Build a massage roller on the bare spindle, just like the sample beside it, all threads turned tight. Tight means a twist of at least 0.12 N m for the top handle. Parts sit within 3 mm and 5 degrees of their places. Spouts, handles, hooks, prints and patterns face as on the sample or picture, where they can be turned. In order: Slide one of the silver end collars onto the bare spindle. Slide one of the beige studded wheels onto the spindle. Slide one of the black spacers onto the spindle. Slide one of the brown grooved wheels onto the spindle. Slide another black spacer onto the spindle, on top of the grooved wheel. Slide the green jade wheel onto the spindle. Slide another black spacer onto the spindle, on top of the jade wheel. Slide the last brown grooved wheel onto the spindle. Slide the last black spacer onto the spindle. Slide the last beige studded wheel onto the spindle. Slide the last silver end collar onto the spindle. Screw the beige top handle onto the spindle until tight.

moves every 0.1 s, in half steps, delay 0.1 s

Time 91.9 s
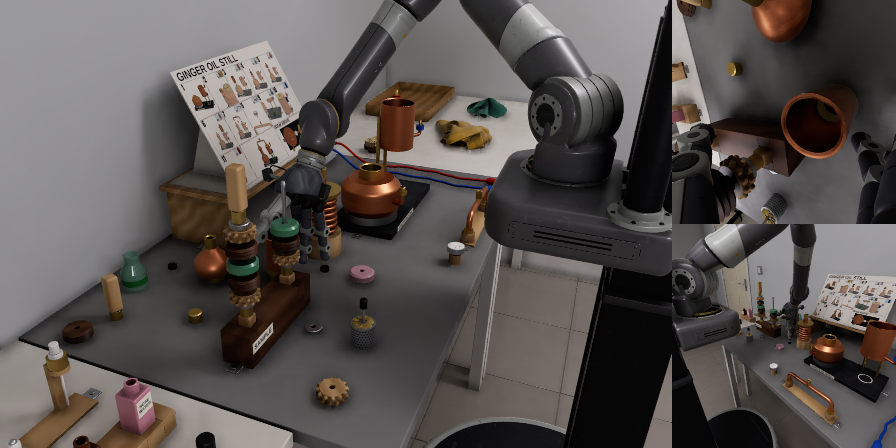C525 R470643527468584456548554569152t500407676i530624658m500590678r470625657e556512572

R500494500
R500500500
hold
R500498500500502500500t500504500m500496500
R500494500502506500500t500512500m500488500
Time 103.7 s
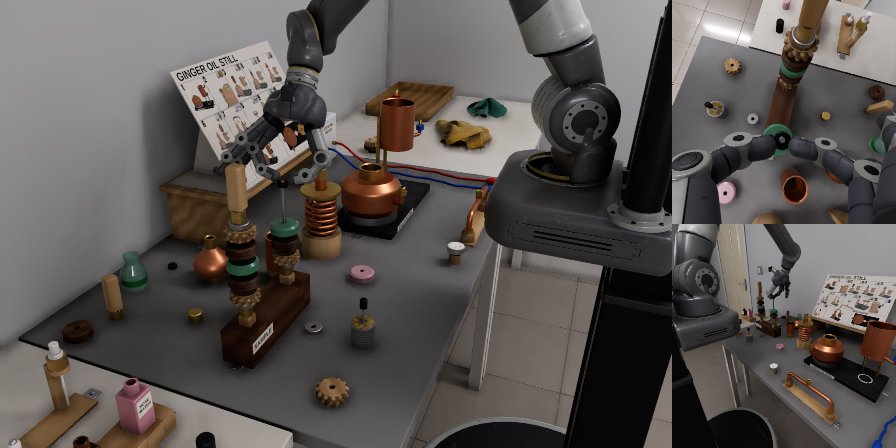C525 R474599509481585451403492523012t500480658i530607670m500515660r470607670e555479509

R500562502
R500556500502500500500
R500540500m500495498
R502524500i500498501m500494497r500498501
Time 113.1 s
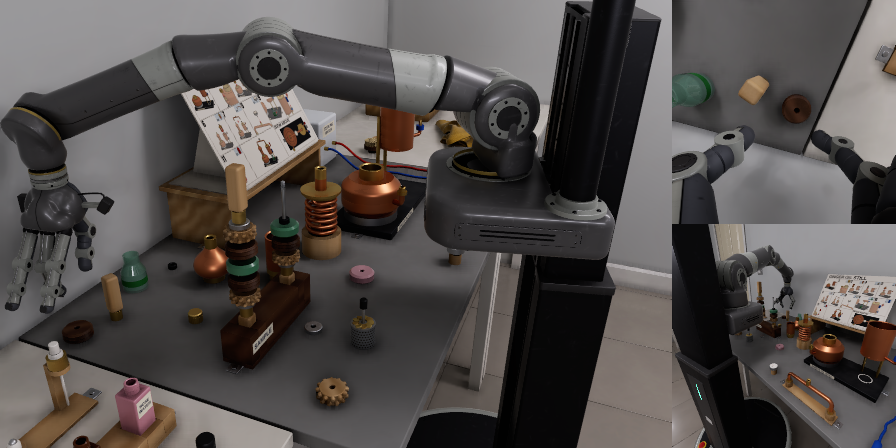C525 R377639491501600500489500401065t500454676i530624657m500542678r470625657e472544496

R506550475500482502500
R506532485500490500500
R505514493
hold
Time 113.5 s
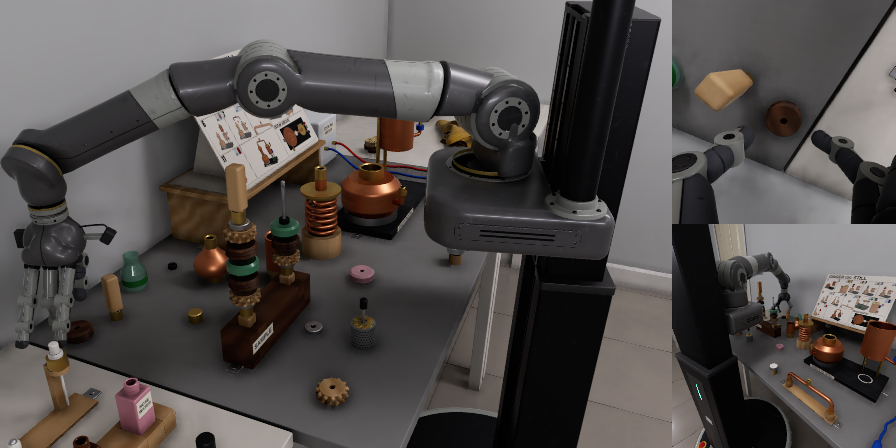C525 R377651485500600500503500400065t500454676i530624657m500542678r470625657e471550493

R500498500
hold
R502504500
R502512502
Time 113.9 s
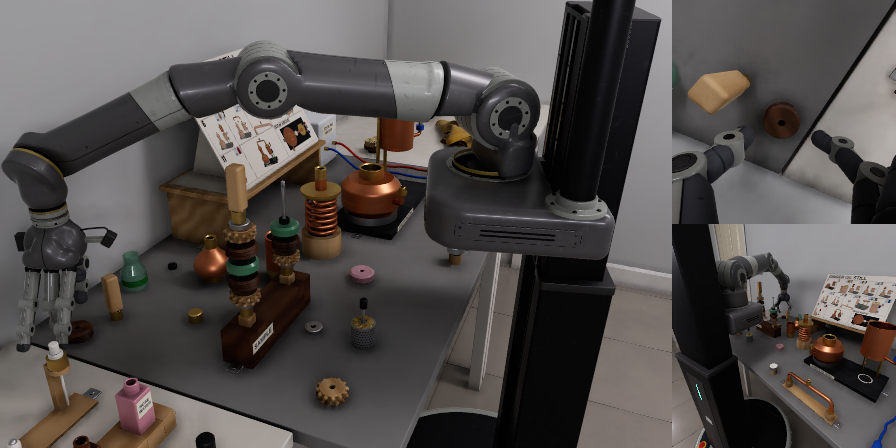C525 R378651485500600500503500400065t500454676i530624657m500542678r470625657e471550493

R503524505
R501534504
R502536502
R502528500
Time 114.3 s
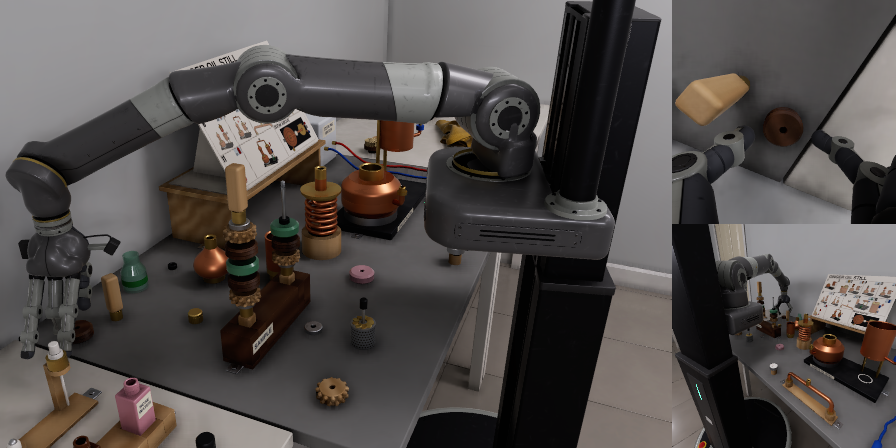C525 R378656485500600500503500400065t500454676i530624657m500542678r470625657e471553494

R500518500t500504500m500496500
R498512502t500512500m500488500
R500512502t500512500m500488500
R500508500t500511500m500494500
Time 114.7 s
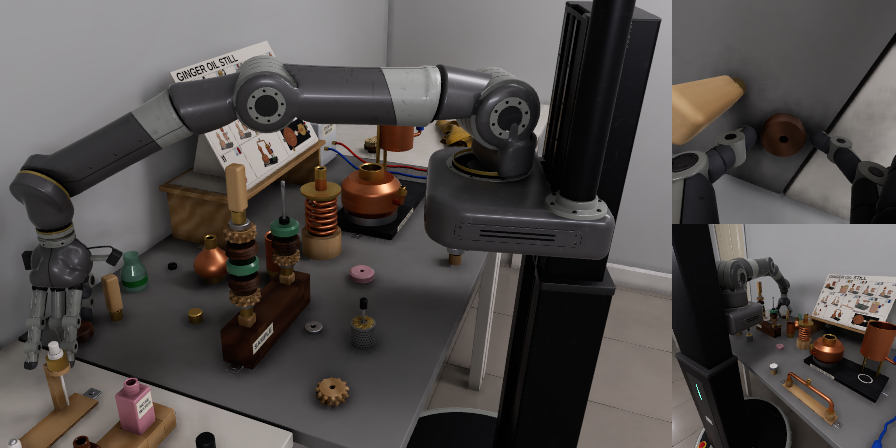C525 R378661485500600500503500400061t500456676i530624657m500540678r470625657e470556494

Rt500501500m500496499
Rt500504499i500496503m500488497r500497502
Rt500508497i500493506m500481494r500493506
Rt500511497i500492506m500481495r500490508
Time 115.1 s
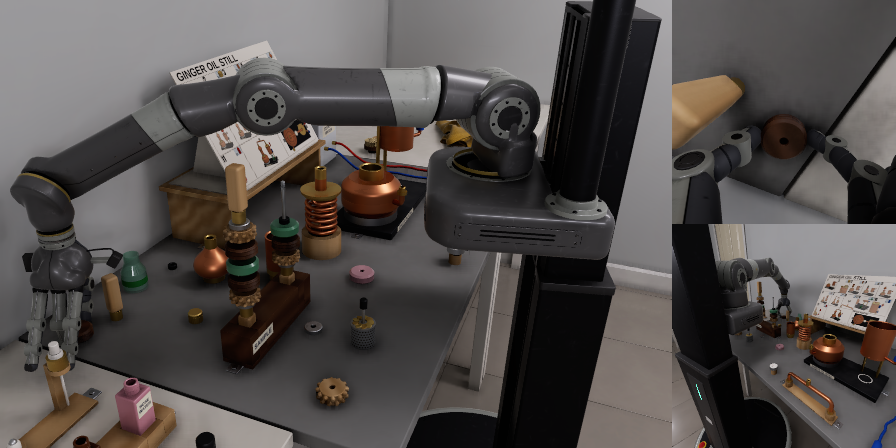C525 R378662485500600500503500400049t500462676i530623658m500534678r470624658e470557494

Rt500513497i500492506m500481495r500492506
Ri500492506r500495504
Ri500492505r500498501
Ri500492505
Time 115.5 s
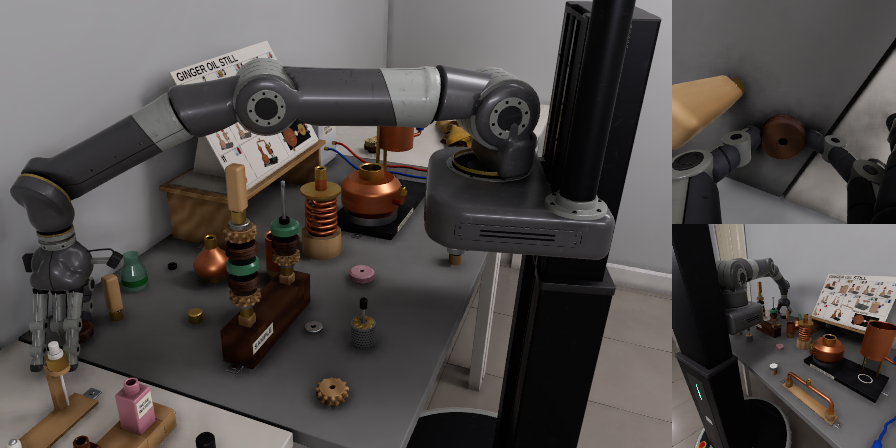C525 R378662485500600500503500400047t500463676i530614665m500533678r470610669e470557494

Ri500492505r500499500
Ri500492505r500495503
Ri500492505r500493504
R500498500
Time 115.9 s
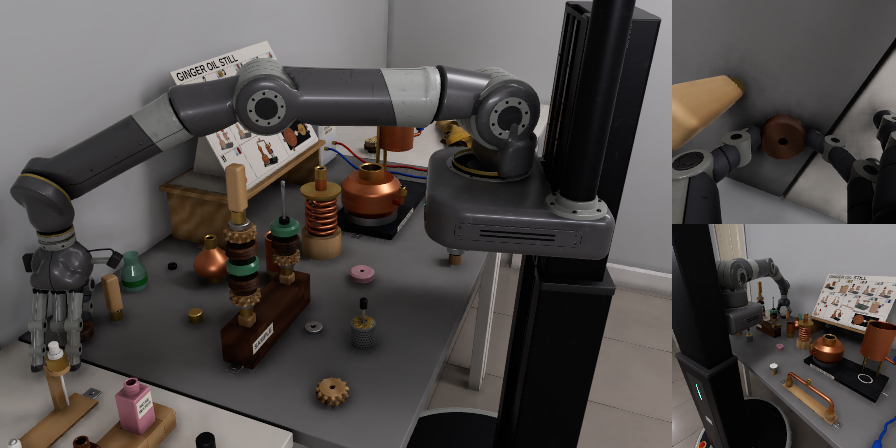C525 R378662485500600500503500400047t500463676i530603672m500533678r470607670e470557494

R498486500
R496468497r500496502
R493446495500506500500
R493432493500514500500
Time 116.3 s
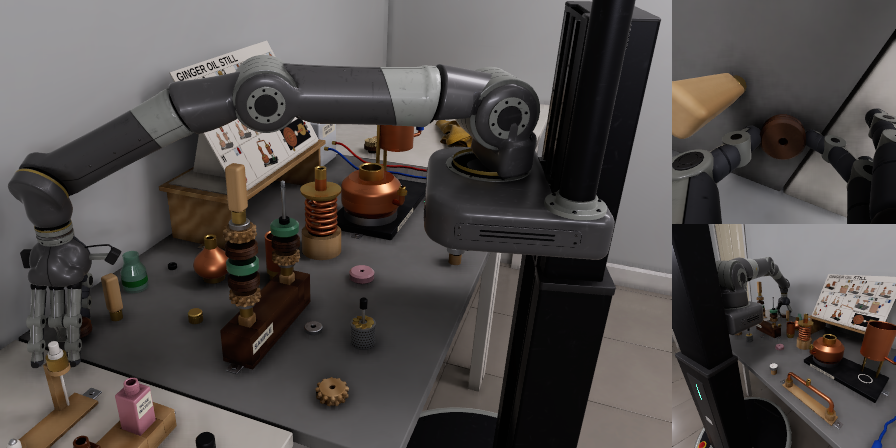C525 R378660485500600500503500400047t500463676i530598675m500533678r470602674e470555494

R505418497500522502500r500498501
R524414502500530502500e523402485
R545420511500532500500e533392485
R560434518500532498500e540392490
